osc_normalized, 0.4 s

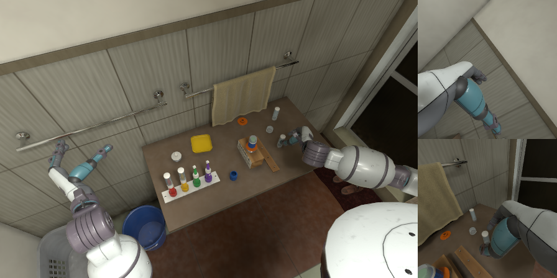R 627 -384 160, 57 23 -79, 37 -93 0, 28, tips 21 25 153, 22 91 154, 8 54 92. L 680 406 525, 85 -52 -10, -52 -86 3, 119, tips 21 13 152, 30 -130 154, 6 -130 154. Base. Camera 176 224 1106, 53 -23 -82, -42 -91 -2

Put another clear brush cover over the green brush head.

[0.036, -0.221, -0.159, 0.003, -0.004, -0.135, 0.53, 0.000, 0.000, 0.000, 0.000, 0.000, 0.000, 0.000, 0.000, 0.000, 0.000, 0.000, 0.000, 0.000, 0.000, 0.000, -1.00, 0.000, 0.000, 0.000, 0.000, 0.000, 0.000, 0.000, 0.000, 0.000, 0.000, 0.000, 0.000]
